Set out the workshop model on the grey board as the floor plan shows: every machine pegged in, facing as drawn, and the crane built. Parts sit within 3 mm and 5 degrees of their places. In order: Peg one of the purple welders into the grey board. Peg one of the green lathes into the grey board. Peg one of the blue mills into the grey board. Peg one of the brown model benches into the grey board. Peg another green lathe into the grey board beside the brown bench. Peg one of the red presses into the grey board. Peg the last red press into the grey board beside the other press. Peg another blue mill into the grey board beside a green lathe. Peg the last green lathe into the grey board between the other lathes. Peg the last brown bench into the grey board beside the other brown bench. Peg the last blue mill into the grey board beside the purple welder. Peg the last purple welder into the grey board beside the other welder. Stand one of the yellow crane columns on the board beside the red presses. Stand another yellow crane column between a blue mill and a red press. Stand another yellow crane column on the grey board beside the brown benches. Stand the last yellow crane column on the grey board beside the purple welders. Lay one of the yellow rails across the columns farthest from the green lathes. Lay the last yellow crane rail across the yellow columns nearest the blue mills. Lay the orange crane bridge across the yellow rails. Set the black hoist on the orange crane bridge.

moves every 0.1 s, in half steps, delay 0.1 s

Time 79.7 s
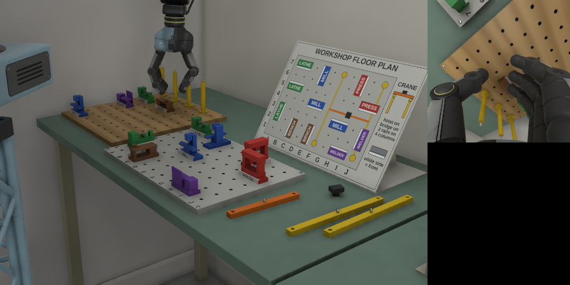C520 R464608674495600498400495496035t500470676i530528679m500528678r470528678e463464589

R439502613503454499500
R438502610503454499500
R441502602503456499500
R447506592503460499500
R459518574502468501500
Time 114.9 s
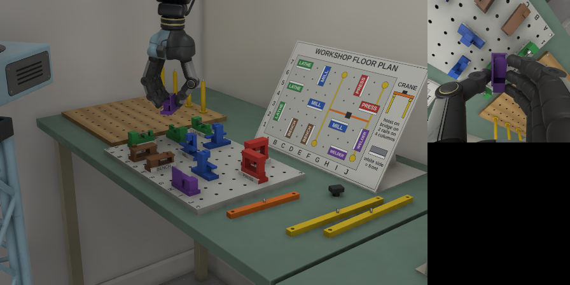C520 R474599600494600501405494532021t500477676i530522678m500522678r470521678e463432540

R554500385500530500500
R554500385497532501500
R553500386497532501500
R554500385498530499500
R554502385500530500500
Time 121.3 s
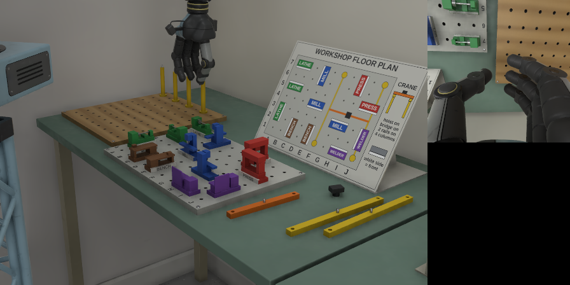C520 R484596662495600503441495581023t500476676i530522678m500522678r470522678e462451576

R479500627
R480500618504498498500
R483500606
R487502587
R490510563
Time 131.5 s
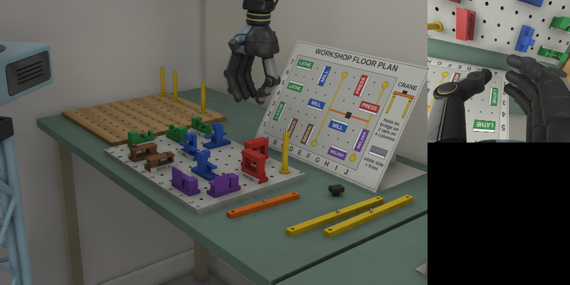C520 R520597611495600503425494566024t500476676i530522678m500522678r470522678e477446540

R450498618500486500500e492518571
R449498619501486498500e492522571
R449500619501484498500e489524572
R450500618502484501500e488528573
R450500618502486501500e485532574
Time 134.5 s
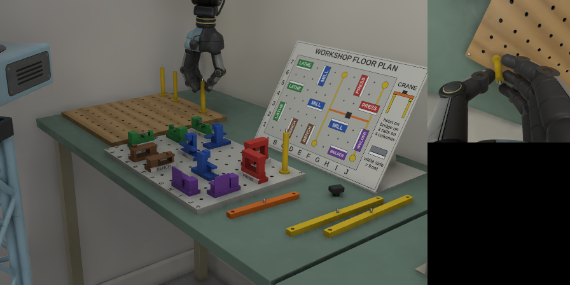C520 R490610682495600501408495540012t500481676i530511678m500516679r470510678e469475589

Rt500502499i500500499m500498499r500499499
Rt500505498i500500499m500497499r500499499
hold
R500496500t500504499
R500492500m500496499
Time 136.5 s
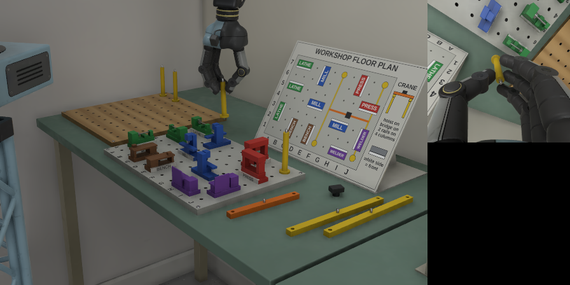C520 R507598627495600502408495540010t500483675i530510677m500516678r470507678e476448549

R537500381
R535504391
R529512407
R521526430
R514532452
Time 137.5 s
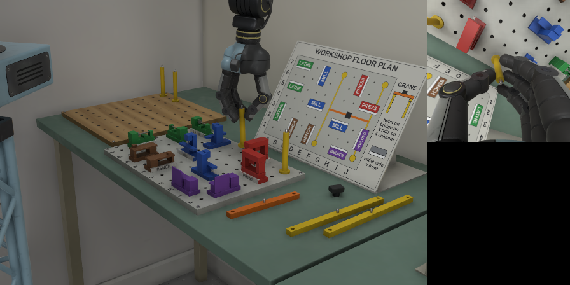C520 R517606596495600501408495540010t500483675i530510677m500516678r470507678e480448531

hold
R502506501499500504500
R502512501502500508500
R503514499
R502512501501500503500
R499512502
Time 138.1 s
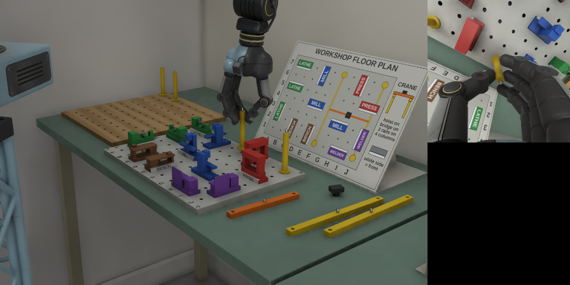C520 R517608596491600502409491540010t500483675i530510677m500516678r470507678e483452530

R500512500
R500510500
hold
hold
R498500499
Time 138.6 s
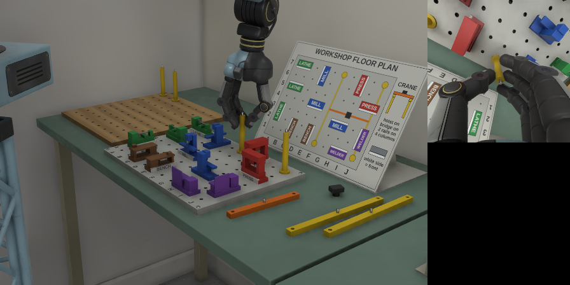C520 R517610597490600502409490540010t500483675i530510677m500516678r470507678e484453531

hold
R500500500
Rt500502500
Rt500501500m500499500
R500498500t500499500m500501500
Ri500501500r500501500
Rt500499500i500502500m500501500r500502500
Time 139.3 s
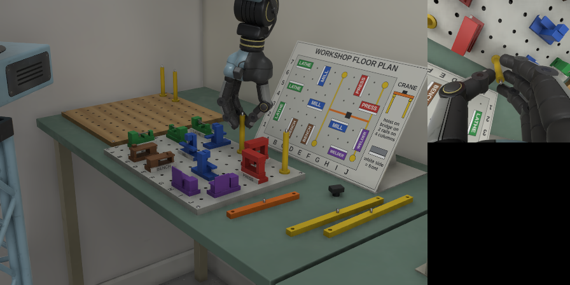C520 R517610596490600502409490540012t500482676i530510677m500517679r470507678e484453531

Rt500498500m500501500
Rt500497500i500504500m500503500r500504500
Rt500493499i500509500m500506499r500509500
Rt500494500i500510501r500512501
R498496499t500496500m500502500
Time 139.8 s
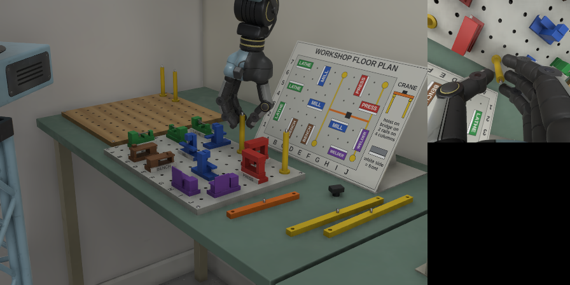C520 R517610596490600502409490540022t500477675i530518677m500522678r470516678e484453531

R498488499r500506500
R500474500r500503500
R500454500
R498444503
R496452509e484476487
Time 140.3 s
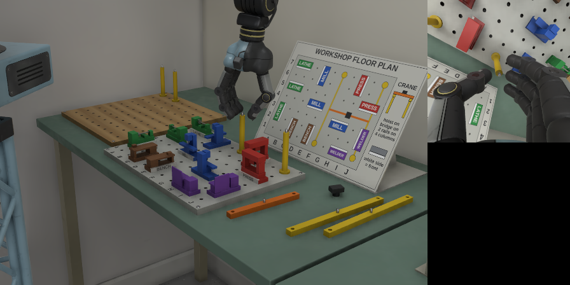C520 R517601597491600502409491540024t500476676i530522678m500522678r470522678e480447528

R492466523500498500500
R482482543
R471494567500496500500
R463500590500494500500
R455500606498494499500
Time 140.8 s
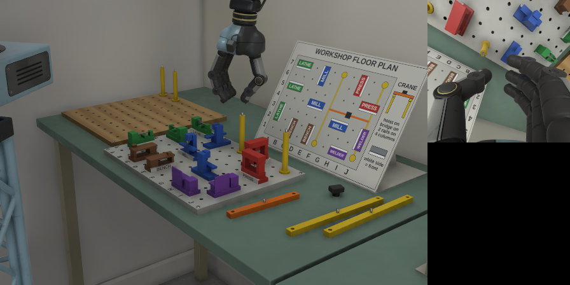C520 R511596611491600502407491537024t500476676i530522678m500522678r470522678e478446536

R449500615499492497500
R447500618501492498500
R450498618501492498500
R451498619501492498500
R449500619501492498500
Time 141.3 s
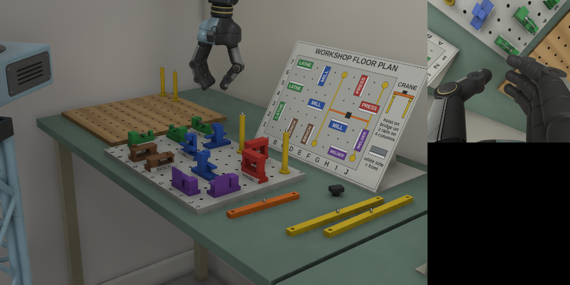C520 R497596643492600501405492530024t500476676i530522678m500522678r470522678e474452559

R449500619501492498500
R450500618501492498500e481538576
R450500618501494498500e480542575
R450500618501494498500
R447500618501492498500
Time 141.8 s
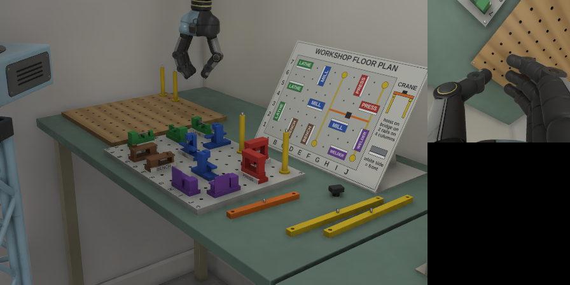C520 R483596676493600500403493523024t500476676i530522678m500522678r470522678e468463581

R447500618501492498500
R451500616502492497500
R452500610502492497500
R456502598501494498500
R467508576503496499500
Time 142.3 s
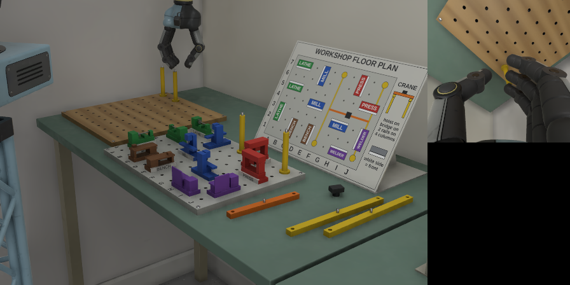C520 R469596706494600499402494516024t500476676i530522678m500522678r470522678e457478602

R477514554
R488518530503498499500
R494516513
R499510504
R500502500
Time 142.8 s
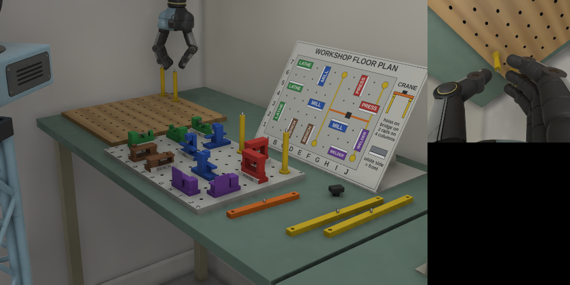C520 R466600714494600500401494515024t500476676i530522678m500522678r470522678e454485609

hold
hold
R500504500
R500512500
R498522499
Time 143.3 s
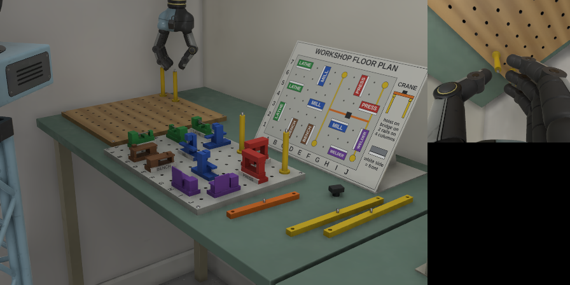C520 R466602714494600500401494515024t500476676i530522678m500522678r470522678e454486609

R498530499t500501500i500498500m500497500r500498500
R500532500t500504500i500495500m500494500r500495500
R502532501
R500524500t500504500i500495500m500494499r500495500
R500514500t500504500i500495500m500494499r500495500
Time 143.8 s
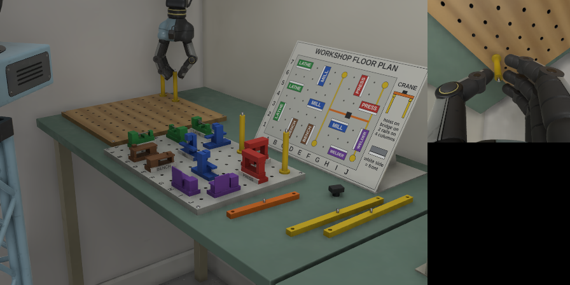C520 R465610714494600500401494515014t500479676i530517678m500517678r470517678e454491610

R501504498t500504500i500495500m500494500r500495500
R501502498t500499500i500495500m500499500r500495500
Rt500499500i500494500r500495500
Ri500494500m500500499r500495500
Rt500501500i500499500m500498500r500499500
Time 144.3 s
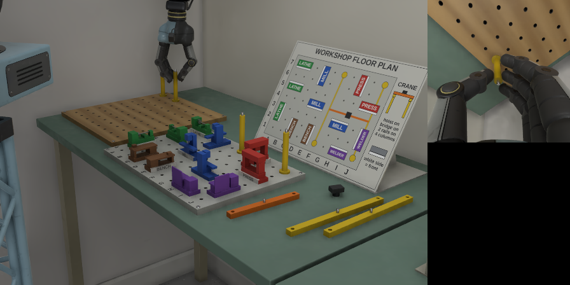C520 R466610714494600500401494515013t500479676i530509678m500515678r470510678e454491610

Rt500504499i500500499m500497499r500499499
Rm500496499
R500498500t500505499i500499499m500496499r500499499
hold
R500496500
R500494500m500495498
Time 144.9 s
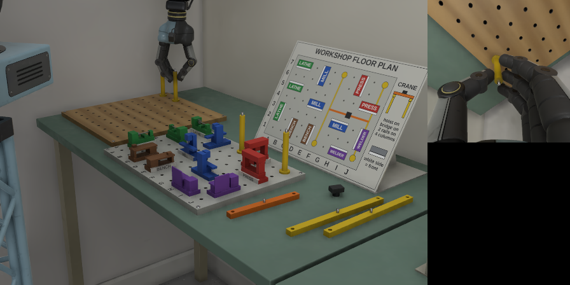C520 R466610714494600500401494515010t500481676i530509677m500515679r470509677e454491610

R500490500
R500482500
R500462500e503482492
R501444496e504470486
R500442481
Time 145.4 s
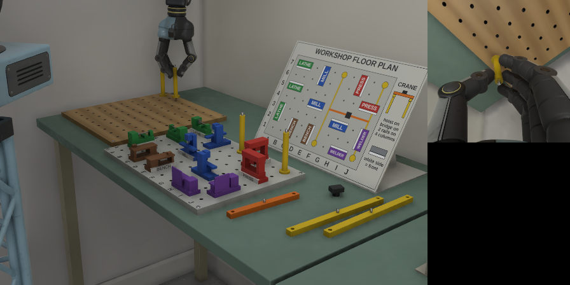C520 R466604714494600500401494515010t500481676i530508677m500515679r470509677e455486608

R499450468
R501468443
R502484420
R503494397
R503498382
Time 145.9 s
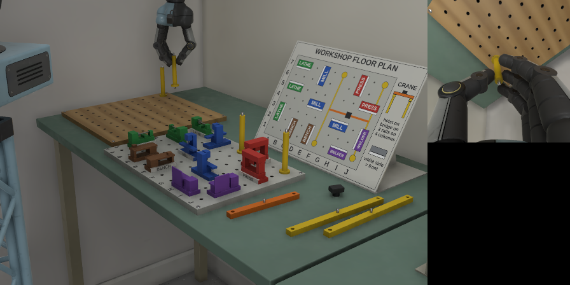C520 R466595699495600501401495515010t500481676i530508677m500515679r470509677e459468595

R501498374
R502498372497500501500e520434422
R502498372
R502500372
R501500374
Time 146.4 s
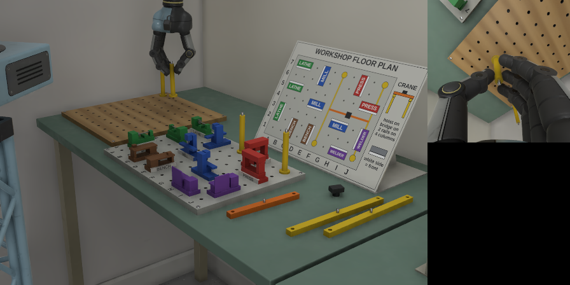C520 R467594665495600501401495515010t500481676i530508677m500515679r470509677e462449573

R501500374
R502500372
R502500372
R503498375
R502500375
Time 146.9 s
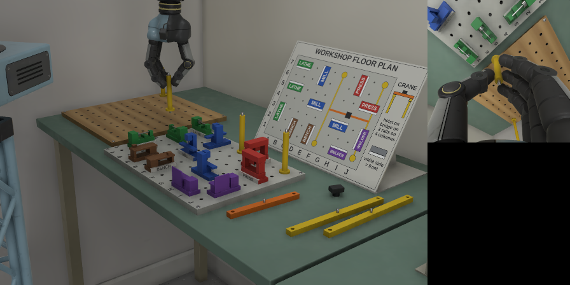C520 R467594630495600501401495515010t500481676i530508677m500515679r470509677e461435553

R501500374
R501500374e492470424
R501500374
R504500373
R501500374
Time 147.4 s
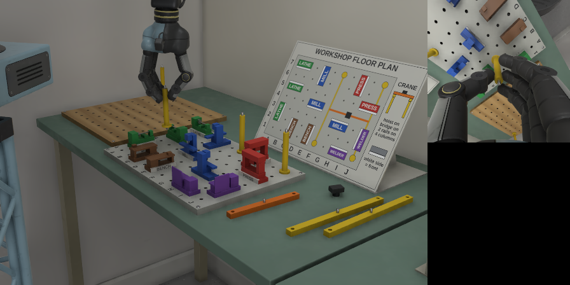C520 R468594595495600501401495515010t500481676i530508677m500515679r470509677e457426533

R501502377
R501514388
R502526406
R501540429
R500546452
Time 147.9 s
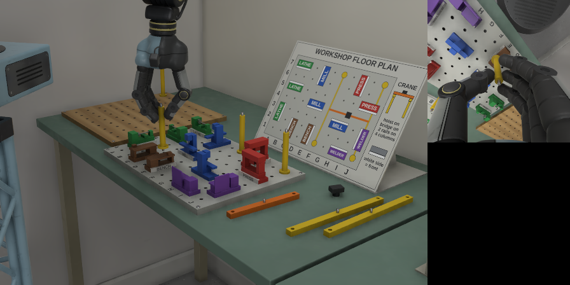C520 R469598565494600501401494515010t500481676i530508677m500515679r470509677e457424521

R499536476
R499522490
R499510497
hold
hold
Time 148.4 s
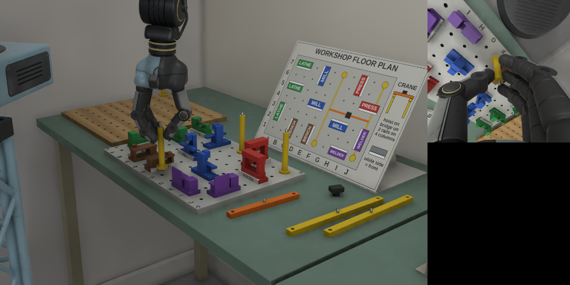C520 R468606560494600500401494515010t500481676i530508677m500515679r470509677e460427524

hold
R500506500
R500512500501500503500
R499514502
R500514500
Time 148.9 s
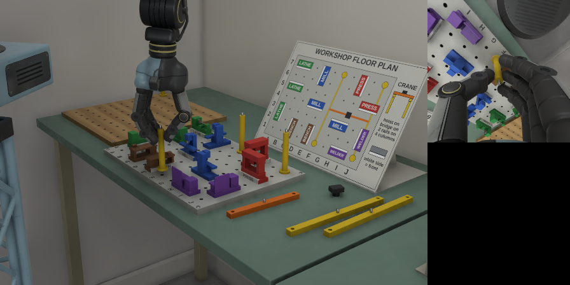C520 R468607560493600500401493515010t500481676i530508677m500515679r470509677e462428525

R499512502
R500510500
R501508498
R500506500
hold
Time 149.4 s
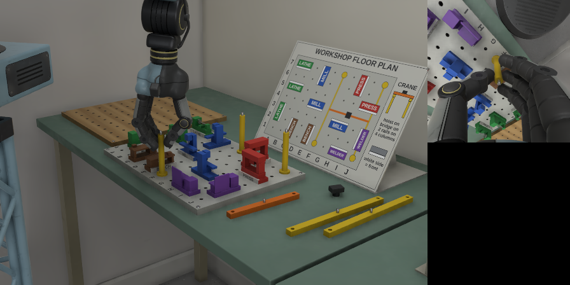C520 R468610560493600500401493515010t500481676i530508677m500515679r470509677e464430527

hold
R500502500
hold
Rt500502499
R500500500t500501500m500499500
R500498500t500499500m500501500
Ri500501500r500501500
Rt500499500i500502500m500501500r500502500
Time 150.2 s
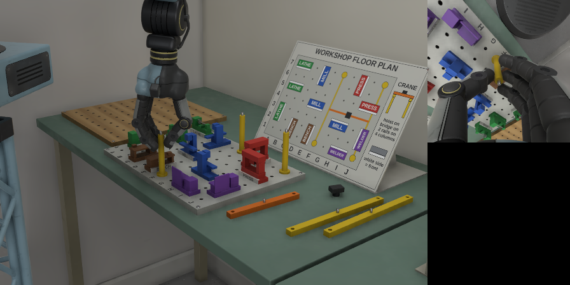C520 R468610560493600500401493515012t500481676i530508677m500516679r470509677e464430527

Rt500499500m500501500
Rt500497500i500504500m500503500r500504500
Rt500493499i500509500m500506499r500509500
Rt500494500i500511501r500511501
R500496500t500497500i500509501
R500486500i500506501
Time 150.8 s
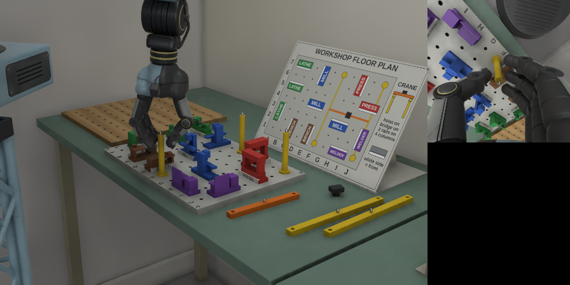C520 R468610560493600500401493515024t500475676i530519678m500522678r470520678e464430527

R500472500t500501500
R500458500
R499458502r500501500
R499470509
R499486523500496500500
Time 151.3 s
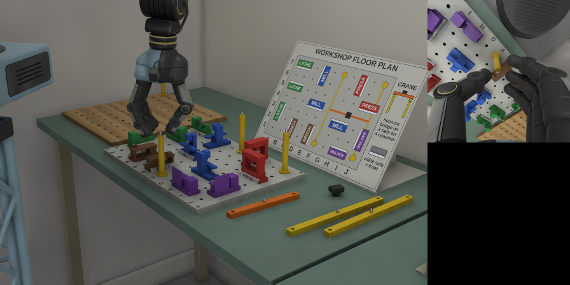C520 R468601561493600500401493515024t500475676i530522678m500522678r470522678e458424520

R498496544500494500500
R494500568500492500500
R493500591500488500500
R491500609500484500500
R489500619500484500500
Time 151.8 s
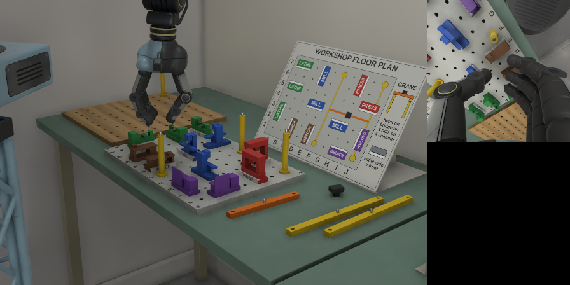C520 R467600581493600499400493505024t500475676i530522678m500522678r470522678e460427531

R489500624500484500500
R489498627500484500500
R489500627502484501500
R489500627503482499500
R490500625501482498500e515542565
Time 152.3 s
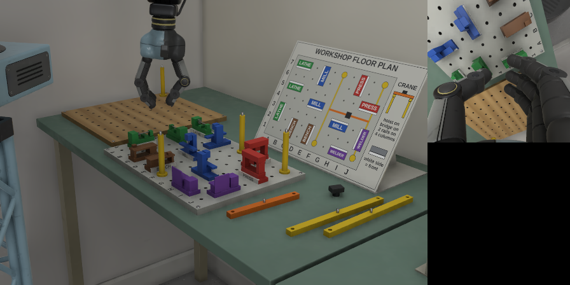C520 R464600616493600498401493489024t500475676i530522678m500522678r470522678e464437550

R489498627501484498500
R491500628503484499500
R489500627503484499500
R489500627501484498500
R489500627501484498500
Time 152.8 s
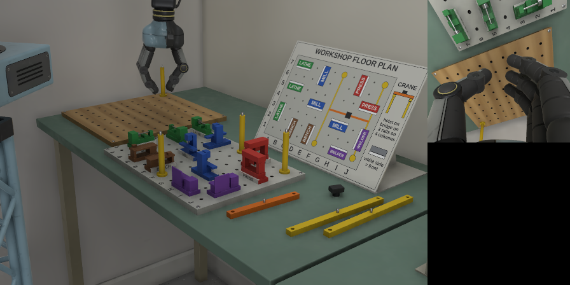C520 R461600651494600497404493473024t500475676i530522678m500522678r470522678e467450569

R488500626501484498500
R489500624503482499500
R489500627503482499500
R492502626501484498500e484572576
R489502627501484498500
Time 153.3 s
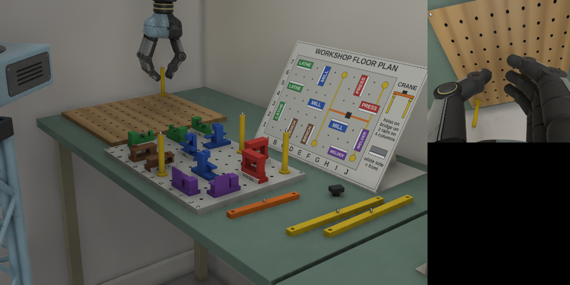C520 R458600686494600496409493458024t500475676i530522678m500522678r470522678e464469590

R489502627503484499500
R491500620504484498500
R491500609502486497500
R492500600502486497500
R493502591504488498500
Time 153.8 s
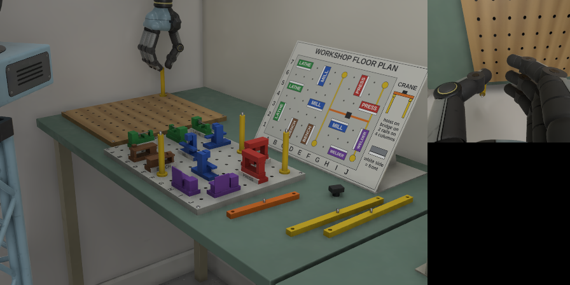C520 R455600717495600495417493445024t500475676i530522678m500522678r470522678e452491612

R495502578503490499500
R498500554501494498500
R498500532502496497500
R500498514
hold
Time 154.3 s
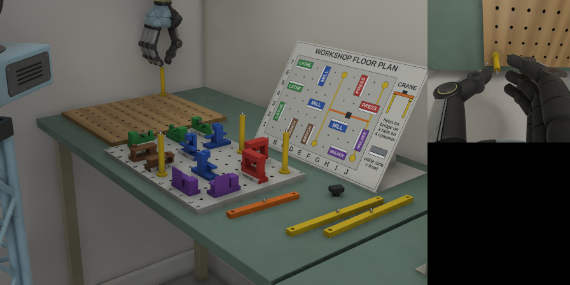C520 R453600730496600495420494441024t500475676i530522678m500522678r470522678e442504621

R502500501
hold
hold
R500504500
R500510500
R500522500
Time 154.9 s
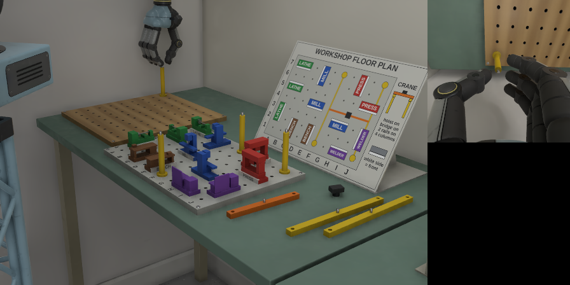C520 R454601730496600496420494441024t500475676i530522678m500522678r470522678e442504621

R500530500t500502500i500498500m500499500r500498500
R500534500t500505500i500495500m500495500r500495500
R500532500
R501524498t500505500i500494500m500495500r500495500
R500514500t500505500i500494500m500495500r500495500
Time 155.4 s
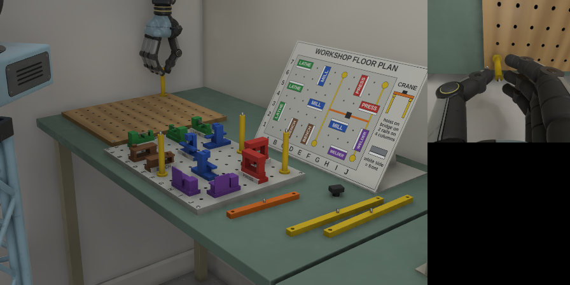C520 R454610730496600496420494441015t500480676i530517678m500518678r470518678e442509622

R500506500t500505500i500494500m500495500r500495500
Rt500505500i500494500m500499500r500495500
Rt500499500i500494500r500495500
Ri500494500r500495500
Rr500495500
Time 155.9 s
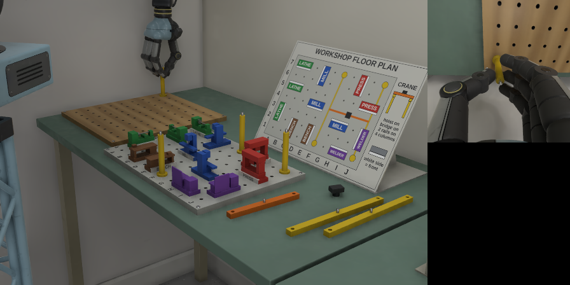C520 R454611730496600496420494441012t500482676i530509679m500517679r470511678e442509622

Rt500505498i500499499m500498499r500500499
Rt500507498i500500499m500497499r500500499
R500498500
Rt500504499m500496499
R500496500
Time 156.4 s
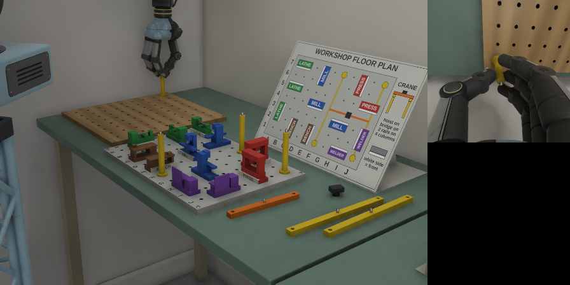C520 R454610730496600496420494441010t500484676i530507678m500517678r470509677e442509622

R500494500
R500488500
R500480500
R500462500
R501442498e508468488
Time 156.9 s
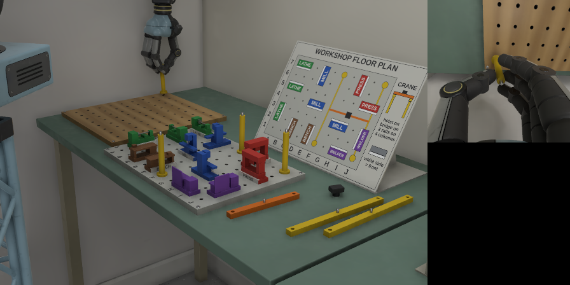C520 R454606731496600496420495441010t500484676i530507678m500517679r470509677e442506622

R503432488500502500500e518454480
R506436476500504500500
R509452453499508502500
R511470431499512502500
R517486411499516502500
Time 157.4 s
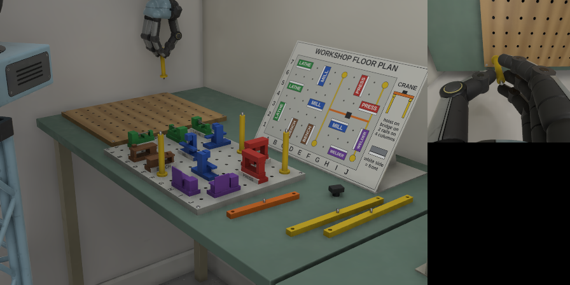C520 R456591721496600497416495445010t500484676i530507678m500517679r470509677e451488612

R519494400499518502500
R520498389499520502500
R522500378499522502500e547422413
R525500373499524502500e541428412
R525498373497524501500e530430414
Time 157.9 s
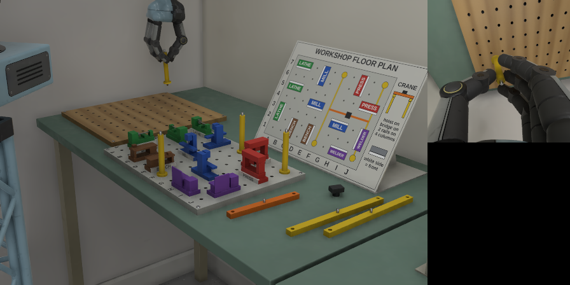C520 R462591690496600498407495463010t500484676i530507678m500517679r470509677e463466589

R524498375497524501500
R524500375498524503500
R524500375498522503500
R524500375499522502500
R522500374497524501500
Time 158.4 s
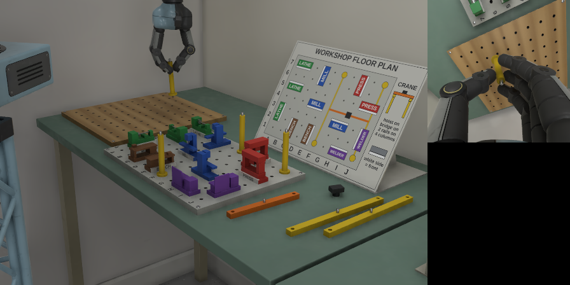C520 R468591656495600499401495484010t500484676i530507678m500517679r470509677e466448566

R522500374497524501500
R523498377499522502500
R524498375499522502500
R524500375499524502500m500494498e495464423
R523500377497524501500e494466425
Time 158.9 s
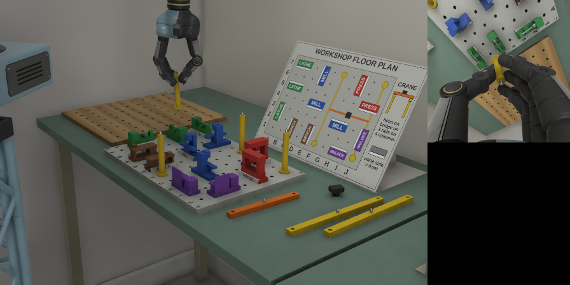C520 R475590621495600500400495507010t500484676i530507678m500517679r470509677e464434545

R523500377497522501500e488468427
R523500377499522502500e484468430
R522500374499522502500e483472431
R522500374499522502500e483474431
R523500377497524501500e481478430
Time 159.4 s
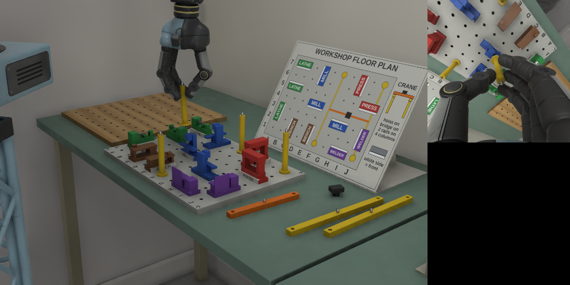C520 R481591587494600501404494528010t500484676i530507678m500517679r470509677e459426525

R523500377498524499500e480480432
R521500376500522500500
R521500376499522502500
R523504377497524501500
R524510379498524499500
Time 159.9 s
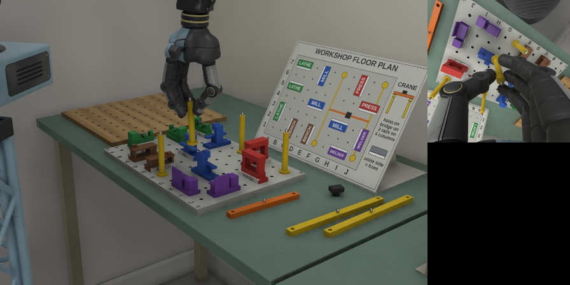C520 R488591553494600502413494549010t500484676i530507678m500517679r470509677e454422506

R520522389500520500500
R517538404500518500500
R514550428497514501500
R510554452497508501500
R505544474498504499500
